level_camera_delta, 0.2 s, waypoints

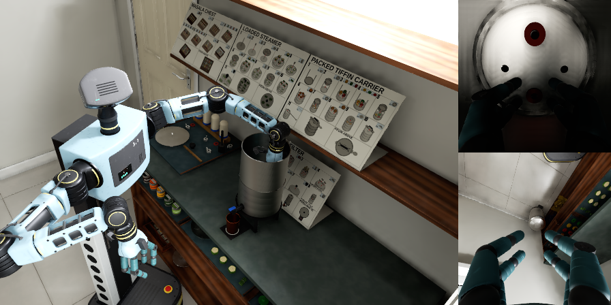R -214 959 643, 26 96 -12, 41 0 91, 30, tips 18 -23 131, 19 23 131, -19 23 131, -19 -24 131. L 226 1036 1173, -4 100 1, 14 0 99, 40, tips 18 29 131, 19 -27 131, -19 -28 131, -19 28 131. Base. Camera 1317, 3 62 78, 100 -5 0

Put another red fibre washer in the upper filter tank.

R500500500500500500499t500499500i500500500m500501500r500500500 L499458499500500500502t500501500i500498500m500498500r500502500
